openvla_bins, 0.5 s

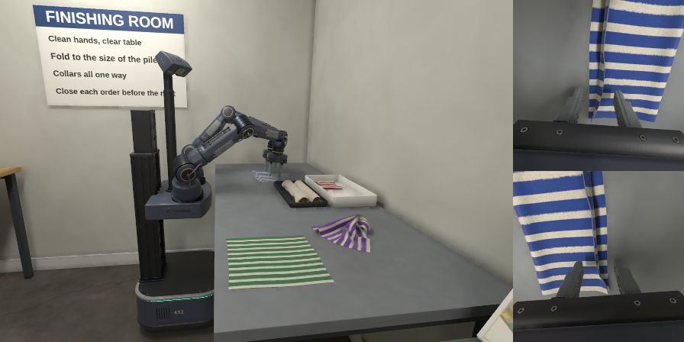R 107 19 1598, -12 97 20, 98 8 17, 44. L 85 -11 1728, -12 97 20, -98 -8 -17, 44. Base. Camera 401, 1 -97 -22

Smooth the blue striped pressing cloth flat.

120 119 130 130 132 120 65 123 122 120 130 130 119 64 128 128 128
